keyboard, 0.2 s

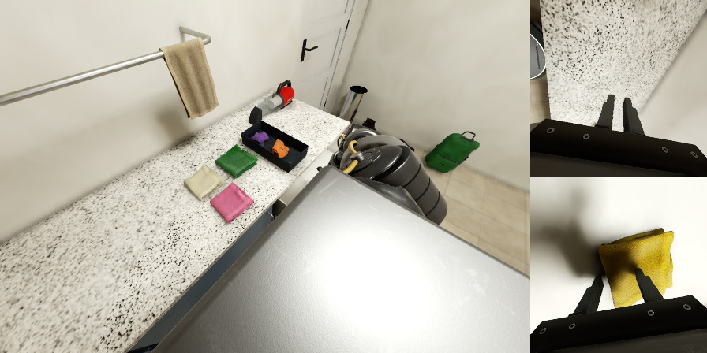R 366 872 580, 14 98 16, 65 -21 73, 56. L -500 390 -21, -23 87 44, -73 -46 51, 16. Base. Head -48 52. Camera 907, 0 79 61, 100 0 0

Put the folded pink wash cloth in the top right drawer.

R> a1 s2
